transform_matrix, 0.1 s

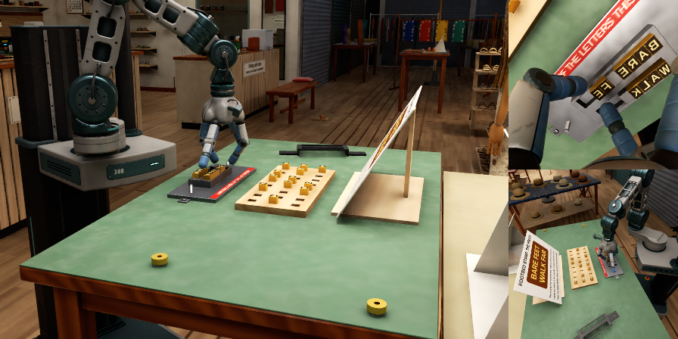R 367 176 63, 0 1 -100, -91 -41 0, 28, tips 0 -23 157, 122 0 140, 0 24 158, -122 0 140. Base. Camera 1358 -717 400, -68 69 -27, 71 70 0
matrix: 0.411 -0.912 0.003 0.367 -0.912 -0.411 0.005 0.176 -0.004 -0.005 -1.000 0.063; gripper: 0.028; thumb: 0.000 -0.023 0.157; index: 0.122 0.000 0.140; middle: 0.000 0.024 0.158; ring: -0.122 0.000 0.140
base: 0.000 0.000 0.000

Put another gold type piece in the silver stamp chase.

matrix: 0.411 -0.912 0.001 0.386 -0.912 -0.411 0.003 0.205 -0.002 -0.002 -1.000 0.067; index: 0.123 0.000 0.139; middle: 0.000 0.023 0.158; ring: -0.123 0.000 0.139
